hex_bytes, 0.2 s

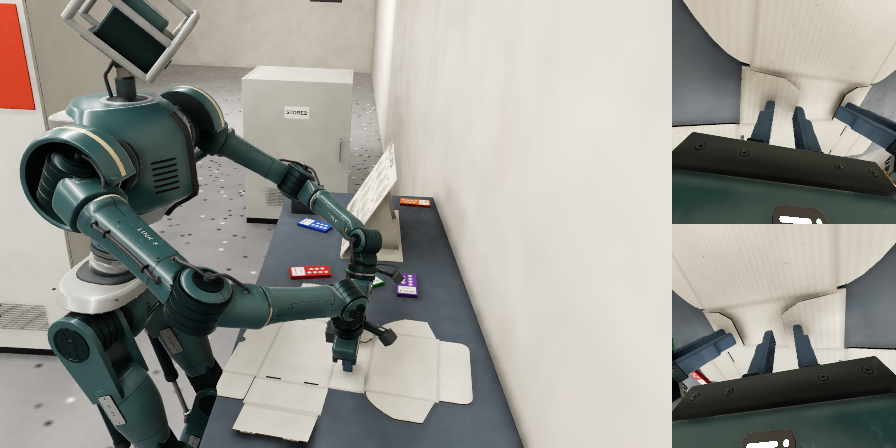R 56 724 933, 7 93 36, -17 36 -92, 26. L 75 726 1047, -7 93 -37, -18 -38 -91, 26. Base. Camera 753, 2 40 92, 100 -4 0

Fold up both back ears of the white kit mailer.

8028106DF6A37FC804B118047E96DF9677F57F9B47800800800
